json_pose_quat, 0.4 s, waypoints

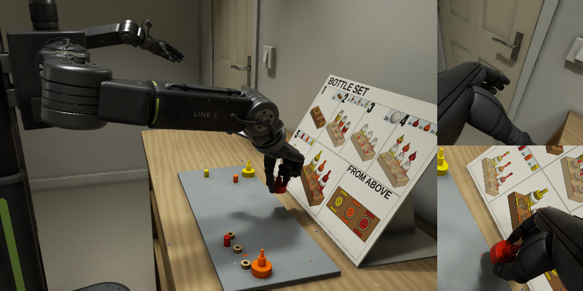R 434 -510 71, 0 -1 -100, 97 26 0, 16, tips 13 20 105, 13 59 105, 6 36 55, -8 33 50, -18 33 45. L 522 330 254, 55 -57 -61, -72 -70 0, 81, tips 13 10 103, 18 -89 104, 3 -90 105, -11 -90 102, -24 -88 86. Base. Camera 2 -1088 406, 42 85 -33, 89 -45 0
{"right": {"position": [0.434, -0.510, 0.071], "rotation": [0.003, 0.608, 0.794, -0.004], "gripper": 0.016, "thumb": [0.013, 0.020, 0.105], "index": [0.013, 0.059, 0.105], "middle": [0.006, 0.036, 0.055], "ring": [-0.008, 0.033, 0.050], "little": [-0.018, 0.033, 0.045]}, "left": {"position": [0.522, 0.330, 0.254], "rotation": [0.171, 0.827, -0.351, 0.405], "gripper": 0.081, "thumb": [0.013, 0.010, 0.103], "index": [0.018, -0.089, 0.104], "middle": [0.003, -0.090, 0.105], "ring": [-0.011, -0.090, 0.102], "little": [-0.024, -0.088, 0.086]}, "base": [0.000, 0.000, 0.000]}

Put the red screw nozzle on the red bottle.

{"right": {"position": [0.499, -0.411, 0.100], "rotation": [0.003, 0.608, 0.794, -0.002], "gripper": 0.001, "thumb": [0.014, 0.033, 0.102], "index": [0.015, 0.047, 0.102], "middle": [0.006, 0.037, 0.053], "ring": [-0.008, 0.034, 0.049], "little": [-0.018, 0.034, 0.043]}, "left": {"position": [0.523, 0.330, 0.254]}}
